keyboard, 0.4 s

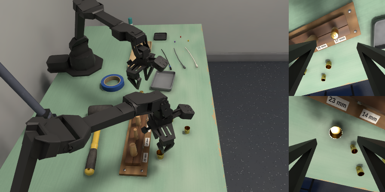R 7 702 558, 0 100 0, -31 0 95, 66. L -53 644 828, 0 100 0, 53 0 85, 66. Camera 774, -5 65 76, 100 7 0

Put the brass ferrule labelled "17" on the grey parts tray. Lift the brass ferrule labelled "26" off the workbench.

R> f4 x2 L> a1 f4 s1
